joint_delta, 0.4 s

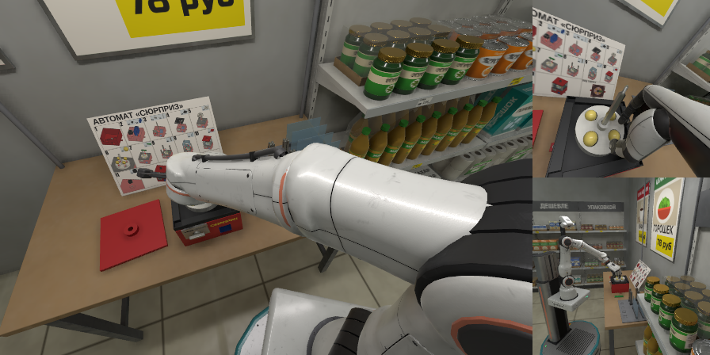R joints -62 0 124 -64 46 89, 395 420 163, 5 17 -98, 100 -1 5, 22, tips 21 36 177, 22 97 179, 9 61 105, -14 57 94, -30 55 85. Torso joints 428. Base. Camera 16 173 722, 63 12 -77, 19 -98 0

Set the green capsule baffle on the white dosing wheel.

R500500500500500500550t500462501i499538501m500500500r500500499l500500500 B500500500
